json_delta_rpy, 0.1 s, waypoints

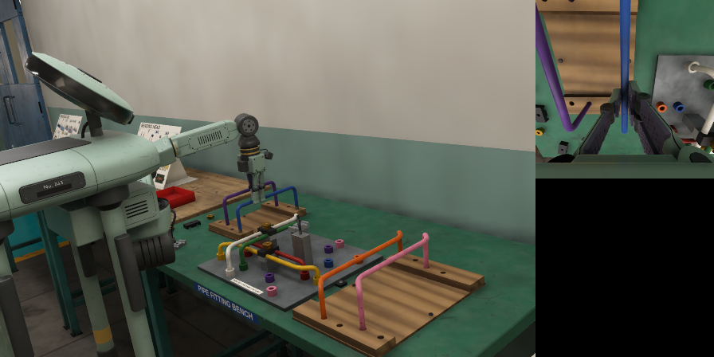R 712 196 113, 0 0 -100, 0 -100 0, 11. Base. Camera -290 -1213 652, 58 77 -27, 77 -62 -13

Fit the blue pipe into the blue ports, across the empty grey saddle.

{"arm": {"position": {"x": 0.0, "y": 0.0, "z": 30.0}, "rotation": {"roll": 0.1, "pitch": -0.3, "yaw": -0.2}, "grip": 0.00}, "base": {"forward": 0.2, "left": 0.2, "turn_left": 0.0}}
